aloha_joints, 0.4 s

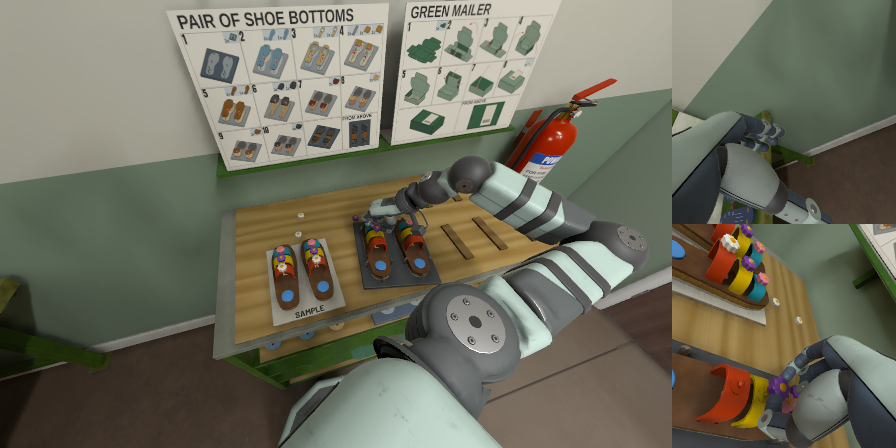R joints 91 112 101 130 62 -10 -91, 335 -400 971, 2 1 -100, 92 40 2, 9, tips 14 24 90, 15 53 91, 5 38 54, -9 35 49. L joints 157 -10 -54 118 -51 -13 -13, 449 356 1106, 0 0 -100, -100 0 0, 81, tips 13 10 103, 18 -89 104, 3 -89 105, -11 -90 102. Torso joints 723. Base. Head -41 49. Camera 111 -53 1453, 49 -43 -76, -66 -75 0
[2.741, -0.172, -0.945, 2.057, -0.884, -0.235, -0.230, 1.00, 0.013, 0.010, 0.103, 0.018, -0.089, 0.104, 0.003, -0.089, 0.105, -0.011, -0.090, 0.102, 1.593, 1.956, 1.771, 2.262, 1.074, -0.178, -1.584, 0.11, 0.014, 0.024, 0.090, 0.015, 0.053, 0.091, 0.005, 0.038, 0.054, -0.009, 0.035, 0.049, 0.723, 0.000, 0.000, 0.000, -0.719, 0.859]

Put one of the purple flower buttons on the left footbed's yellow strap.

[2.742, -0.173, -0.946, 2.058, -0.884, -0.235, -0.230, 1.00, 0.013, 0.010, 0.103, 0.018, -0.089, 0.104, 0.003, -0.089, 0.105, -0.011, -0.090, 0.102, 1.590, 1.961, 1.756, 2.259, 1.061, -0.173, -1.594, 0.00, 0.014, 0.027, 0.089, 0.016, 0.049, 0.090, 0.005, 0.038, 0.054, -0.009, 0.035, 0.049, 0.723, 0.000, 0.000, 0.000, -0.719, 0.859]
